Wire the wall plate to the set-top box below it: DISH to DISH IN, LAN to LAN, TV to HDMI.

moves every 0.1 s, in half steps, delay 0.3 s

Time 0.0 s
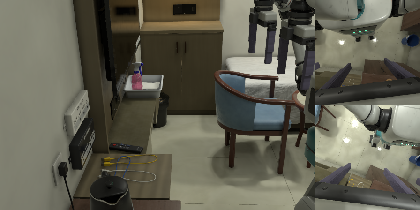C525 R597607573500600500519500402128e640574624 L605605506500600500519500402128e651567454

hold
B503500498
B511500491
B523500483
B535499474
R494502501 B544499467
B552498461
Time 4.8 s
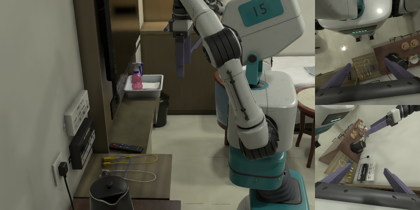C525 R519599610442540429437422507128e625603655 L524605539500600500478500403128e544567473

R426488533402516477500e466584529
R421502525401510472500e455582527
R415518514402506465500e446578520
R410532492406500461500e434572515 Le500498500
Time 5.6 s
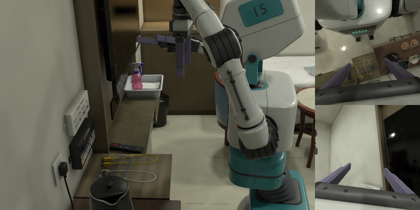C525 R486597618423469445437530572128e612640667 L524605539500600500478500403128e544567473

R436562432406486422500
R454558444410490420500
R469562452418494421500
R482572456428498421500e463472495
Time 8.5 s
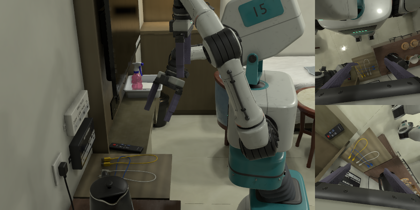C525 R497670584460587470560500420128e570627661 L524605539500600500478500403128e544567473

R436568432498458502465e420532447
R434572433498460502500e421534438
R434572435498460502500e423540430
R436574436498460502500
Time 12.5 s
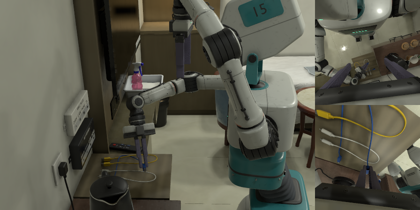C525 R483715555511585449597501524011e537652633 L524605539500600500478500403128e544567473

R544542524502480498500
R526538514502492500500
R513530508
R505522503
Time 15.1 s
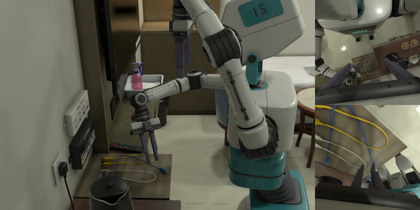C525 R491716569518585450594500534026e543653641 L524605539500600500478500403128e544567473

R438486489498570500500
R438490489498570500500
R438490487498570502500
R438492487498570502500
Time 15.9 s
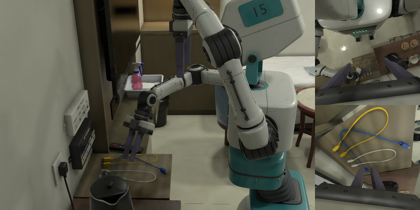C525 R464711564464584459576501435026e544647643 L524605539500600500478500403128e544567473

R452504491498570502500e455506428
R454506492500568502500e456504417
R460510491500562502500
R471516494500544502500
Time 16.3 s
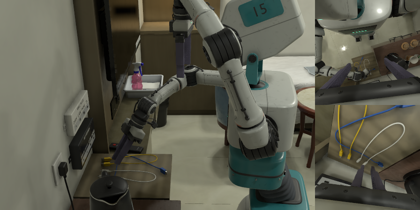C525 R452711561447583482533501406026e535645631 L524605539500600500478500403128e544567473

R481520497498526502500
R490514499
hold
R500500500500500500500
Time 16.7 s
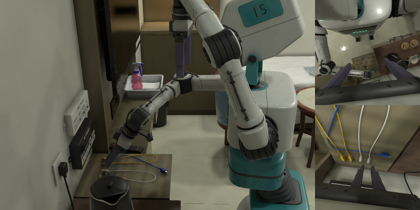C525 R444713559443582506490501400026e527647614 L524605539500600500478500403128e545567473

hold
R500502500
R494514499
R486528498
R484540500
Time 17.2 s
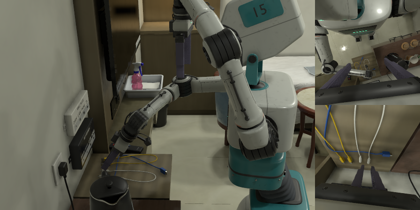C525 R442715559443582509485500401026e527648612 L524605539500600500478500403128e545567473

R488544500
R492538499
R496528501
R498520502
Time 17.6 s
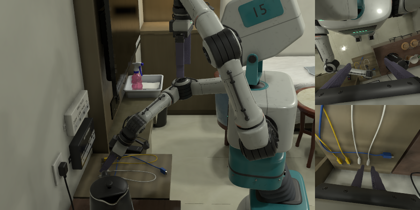C525 R440720559443582509485500401026e526651610 L524605539500600500478500403128e545567473

R500514500500500500474
R500508500
hold
hold
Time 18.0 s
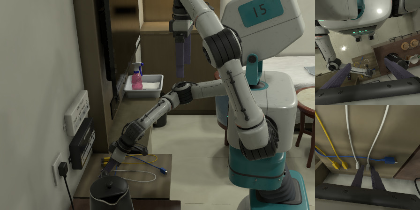C525 R439726559443582509485500401026e527655608 L524605539500600500478500403128e545567473

hold
hold
hold
hold
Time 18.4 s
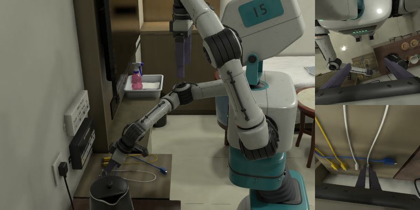C525 R439727559443582508485500401011e527655607 L524605539500600500478500403128e545567473

R501502504500500500510
R503500504500500500505
R508500501
R516500498e501492508
R520500497
R520500497
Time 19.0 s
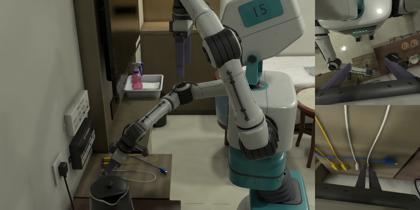C525 R439727559443582508485500401013e527655608 L524605539500600500478500403128e545568473

R520500497
R518500497
R516502498
R514504498500500498484
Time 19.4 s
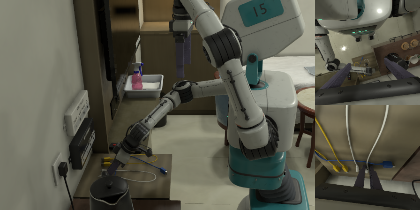C525 R443727559443582508485500401016e527654610 L524605539500600500478500403128e544567473

R508504499
hold
hold
R502504498500500500500
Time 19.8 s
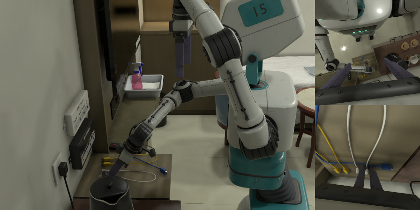C525 R446727558443582508485500401016e528655612 L524605539500600500478500403128e544567473

hold
hold
R502502500500500498523
R502498500
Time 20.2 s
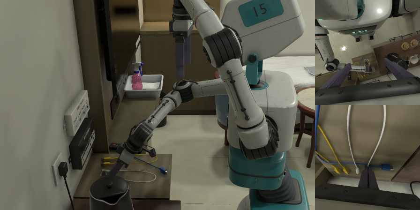C525 R447727558443582509485500401002e528655612 L524605539500600500478500403128e544567473

hold
hold
hold
hold
hold
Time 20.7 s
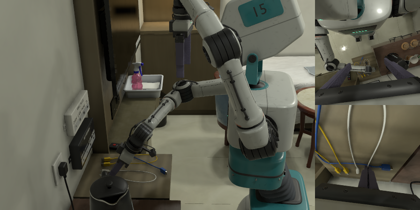C525 R447727558444582509485500401002e528655612 L524605539500600500478500403128e544567473

hold
R492500503500512502500
R485498506498522502500
R479498507498524500500
R477498507500518500500
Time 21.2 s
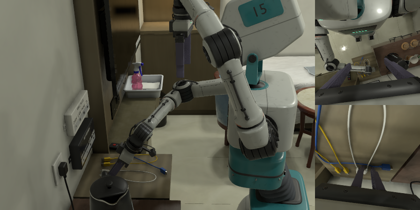C525 R447727558444582509485500401025e528654612 L524605539500600500478500403128e544567473

R478504505500510500500
R483506506500504500475
hold
hold
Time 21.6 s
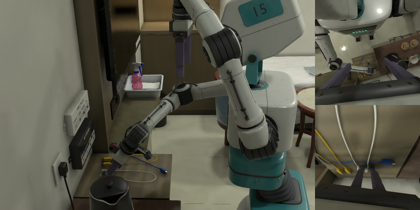C525 R443727560445582517470500405025e526655605 L524605539500600500478500403128e544567473

R498502500
hold
hold
hold
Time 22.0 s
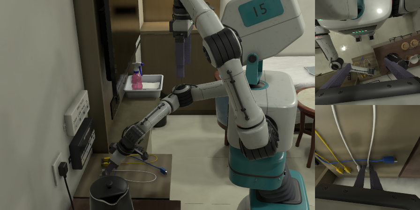C525 R440727560446582518468500405012e526656603 L524605539500600500478500403128e544567473

hold
R502480498
R503454493500498500500e495470509
R506422487500494500500e494454513
R512404474500488500500e496446517
R512402458500478500500
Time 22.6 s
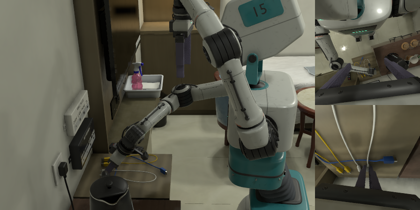C525 R441726560445582518468500405012e526655603 L524605539500600500478500403128e544567473

R507414447500472500500
R487436449500474500500
R468460460500478500500
R463480479500486500500
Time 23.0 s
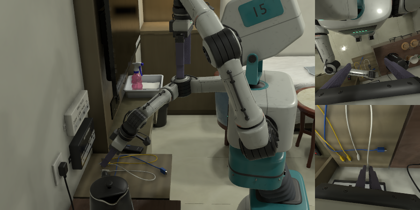C525 R443707554444582512478500402012e525645607 L524605539500600500478500403128e544567473

R467492493
R480498499
R494500501500500502500
hold
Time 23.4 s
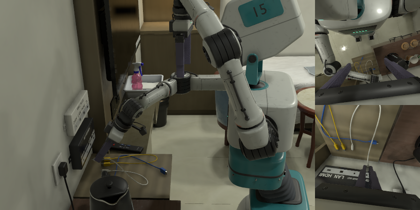C525 R438697546443582503494500400012e524641602 L524605539500600500478500403128e544567473

hold
R490504499
R480504501
R478502501
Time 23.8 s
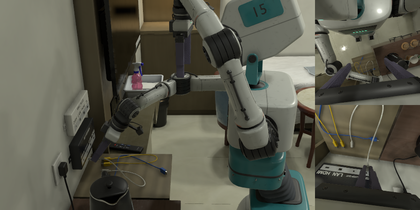C525 R435697546442582503494500400012e524641601 L524605539500600500478500403128e544567473

R480502503
R484502500
R484500500
hold
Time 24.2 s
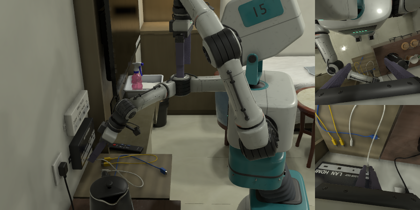C525 R432697546442582503494500400012e524641598 L524605539500600500478500403128e544567473

hold
hold
hold
R482500501500500500500
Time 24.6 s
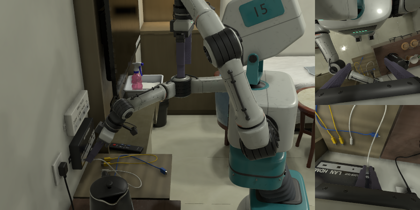C525 R430697546443582503494500400012e523642595 L524605539500600500478500403128e545567473

R474502502
R470504502499500508500
R470506502501498518500
R474504502500498512500
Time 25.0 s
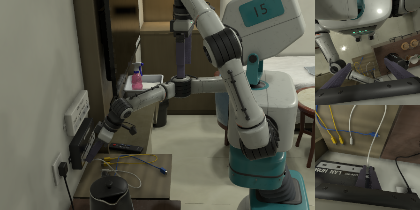C525 R430697546444583504494500400012e523642594 L524605539500600500478500403128e544567473

R474504502499500504500
hold
hold
R474504502499498506500
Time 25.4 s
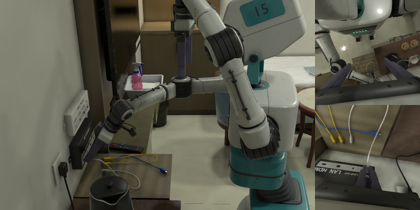C525 R428697546442581504494500400012e523642593 L525604539500600500478500403128e545567473

hold
hold
R484502500499500504500e500496502
R492502501e499492510
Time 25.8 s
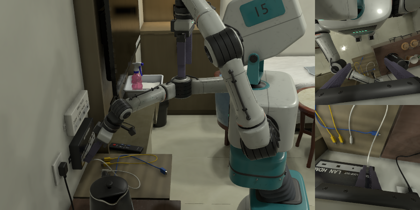C525 R428697546443582504494500400012e523642592 L525604539500600500478500403128e545567473

R498500500500500502500
R502500500
hold
hold
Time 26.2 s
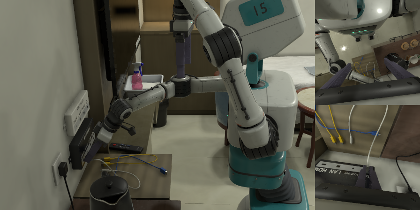C525 R428697546443582504494500400012e523641594 L524605539500600500478500403128e544567473

hold
R502500500500500498516
hold
hold
R502500500500500500500
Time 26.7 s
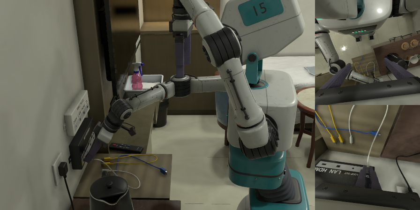C525 R428697546442582504494500400012e523641594 L524605539500600500478500403128e544567473

hold
hold
R506492499
R518476499
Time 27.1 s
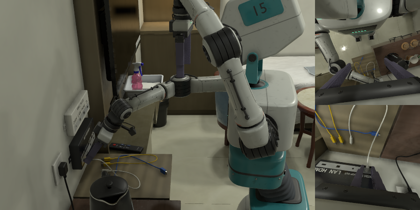C525 R429697546443582504494500400028e523641594 L524605539500600500478500403128e544567473

R532472514
R544486538500502500500
R545516562500504500500
R539552575500506500500e522522584
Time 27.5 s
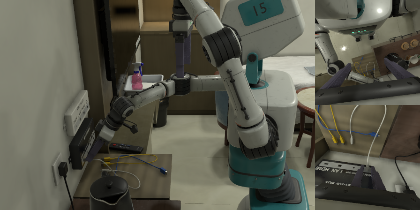C525 R431694546443582504494500400028e523640596 L524605539500600500478500403128e544567473

R531574574500506498497e522528570
R525582565500506498500
R517572546
R508554525500504500500
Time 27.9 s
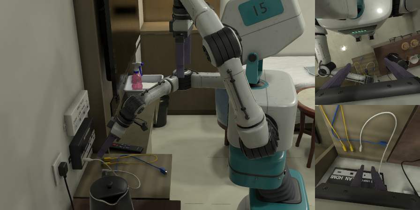C525 R440700560442582505491500400028e526641612 L524605539500600500478500403128e544567473

R503534510
hold
hold
hold
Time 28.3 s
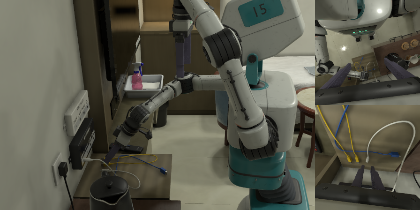C525 R443714569443582507487500401025e530648621 L524605539500600500478500403128e544567473

hold
R492522501500504500500
R484544504500506500500
R486550504500506500500
R492544503
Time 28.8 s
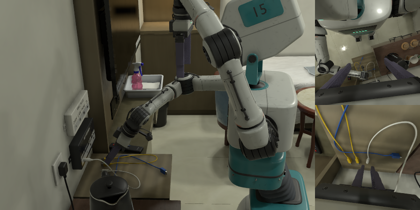C525 R443715569443582507487500401025e530649621 L524605539500600500478500403128e544567473

R496532503500500500500e499510492
R498524500500500500476
R498510498500500500500
hold
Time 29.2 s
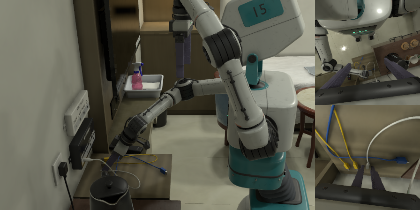C525 R441724569443582509483500401025e529654617 L524605539500600500478500403128e544567473

hold
hold
hold
hold
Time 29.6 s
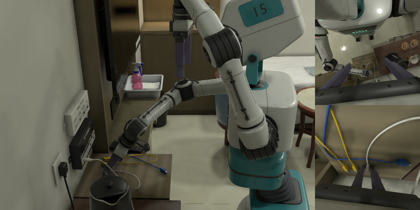C525 R440727569443582509484500401013e529655616 L524605539500600500478500403128e544567473

hold
R502484500
R502460498
R501428490494500501500
R503410481486498502500
R504396473470496504500e512458543
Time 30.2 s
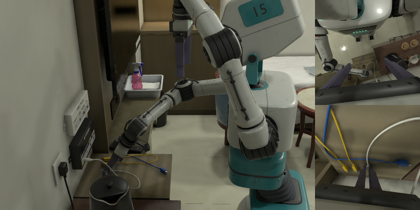C525 R440727569444582509484500401012e529655616 L524605539500600500478500403128e544567473

R503390467456496506500
R503386461447494508500
R502386457443494508500
R498388454439494509500
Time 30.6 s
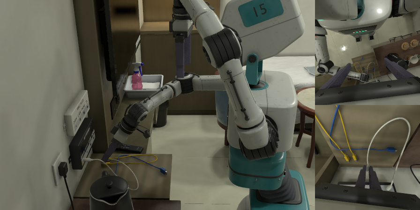C525 R441708565442581499485488402012e530647622 L524605539500600500478500403128e544567473

R493390450436494507500e520514527
R487398453436492507500e514522516
R480412460440494506500e509532505
R472432472452496505500e499528492
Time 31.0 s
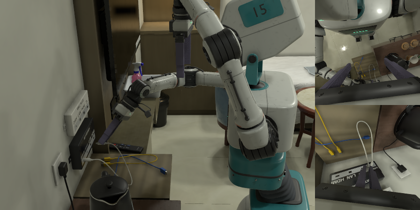C525 R442683556439570464490448415012e536647633 L524605539500600500478500403128e544567473

R467450480468498504500
R468472486484498502500
R473488494
R484496498
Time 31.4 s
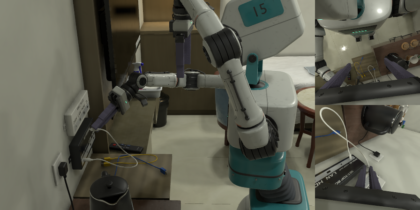C525 R439665548439549438495419441012e538651634 L524605539500600500478500403128e544567473

hold
hold
hold
hold
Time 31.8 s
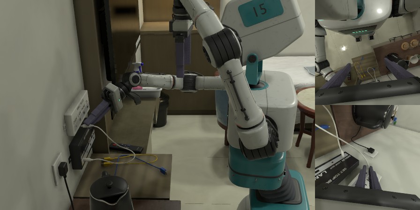C525 R432659546439541432497413450012e535652629 L524605539500600500478500403128e544567473

hold
hold
hold
R490502501
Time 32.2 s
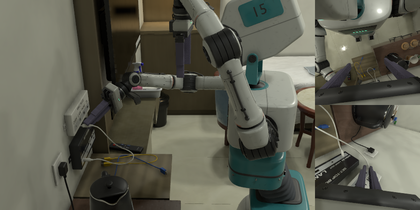C525 R432659546439541432497413450012e535652629 L524605539500600500478500403128e544567473

R480504501
R478502501500502502500
R480502501
R482500503
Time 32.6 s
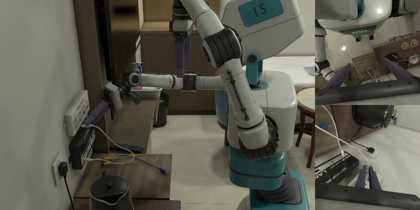C525 R431659546439541432497413450012e535652629 L524605539500600500478500403128e544567473

R484500500
hold
R490500501
hold
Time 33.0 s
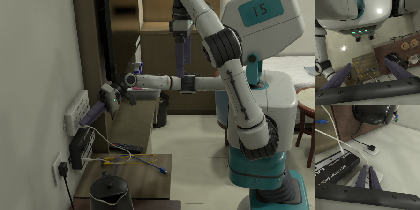C525 R427660546439541433497413450012e533652626 L524605539500600500478500403128e544567473

hold
hold
R482500501498504498500
R474500500
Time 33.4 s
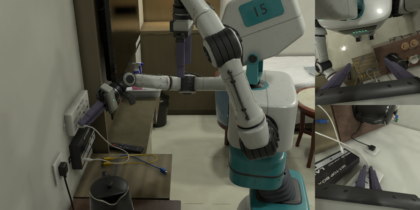C525 R427660546439541432497414450012e532652625 L524605539500600500478500403128e545567473

R472502500501506506500
R472502500500506514500
R472502500499506510500
R472500502498504500500
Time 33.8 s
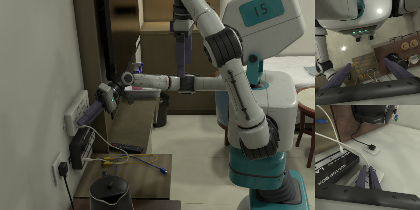C525 R426660546440542432495413450012e532651623 L524605539500600500478500403128e544567473

hold
hold
hold
hold
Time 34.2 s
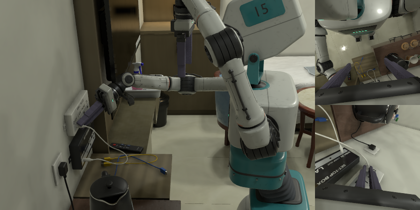C525 R425660546439541432497413450012e532652623 L525604539500600500478500403128e545567473

hold
hold
hold
hold
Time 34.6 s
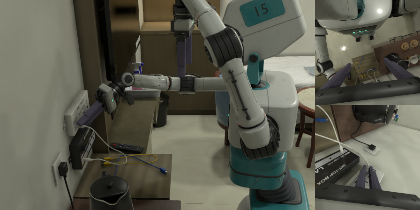C525 R425660546439541432497413450012e532652623 L525604539500600500478500403128e544567473

hold
R482500501
R492500501500504502500
R498500502
R502500502500500500500
